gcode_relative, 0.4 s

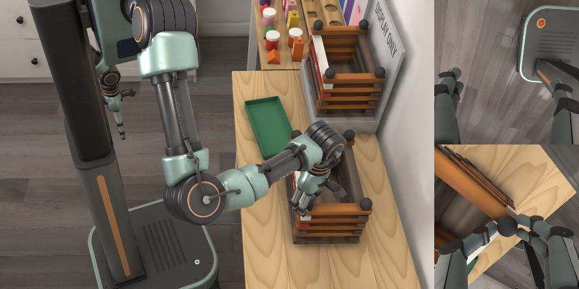R 349 -415 979, 0 0 -100, -90 -43 0, 27, tips 0 -22 144, 12 22 146, -12 21 146. L 0 300 677, 0 0 -100, 0 -100 0, 126, tips 0 75 145, 12 -74 147, -12 -74 147. Base. Camera -116 -985 2044, 23 59 -77, 93 -36 1

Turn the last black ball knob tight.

T1 G91 G1 X-1.1 Y0.2 Z0.0 A0.0 B0.0 C46.6 S31.6
T1 M100 (thumb) 0.0 -2.4 1.2
T1 M100 (index) 0.0 1.8 1.0
T1 M100 (middle) 0.0 1.5 1.0
